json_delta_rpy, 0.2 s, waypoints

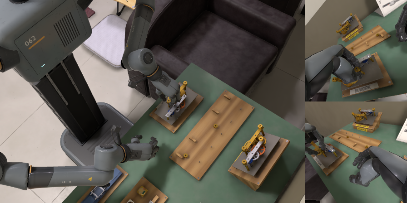R 440 21 63, -39 55 -74, 90 41 -16, 30, tips 17 23 123, 26 70 125, 6 70 125, -15 71 121. L 408 196 89, 4 1 -100, -98 -21 -4, 15, tips 17 -28 123, 25 -59 125, 6 -60 125, -13 -40 67. Base. Camera 793 -230 1158, -35 32 -88, 75 66 -7

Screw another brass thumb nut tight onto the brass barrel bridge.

{"right": {"position": {"x": 0.0, "y": -0.7, "z": 0.5}, "rotation": {"roll": 0.1, "pitch": -0.1, "yaw": 0.1}, "thumb": {"thumb_x": 0.1, "thumb_y": -0.3, "thumb_z": 0.0}, "index": {"index_x": -0.1, "index_y": -0.5, "index_z": 0.3}, "middle": {"middle_x": 0.0, "middle_y": -0.6, "middle_z": 0.0}, "ring": {"ring_x": -0.3, "ring_y": -0.4, "ring_z": 0.0}}, "left": {"position": {"x": -0.8, "y": 0.6, "z": 0.5}, "rotation": {"roll": 0.1, "pitch": 0.0, "yaw": -10.9}, "grip": 0.00, "thumb": {"thumb_x": 1.5, "thumb_y": -16.0, "thumb_z": -4.5}, "index": {"index_x": -0.5, "index_y": 8.8, "index_z": -3.6}, "middle": {"middle_x": 0.0, "middle_y": 10.6, "middle_z": -3.5}, "ring": {"ring_x": 0.0, "ring_y": 0.0, "ring_z": -2.0}}}
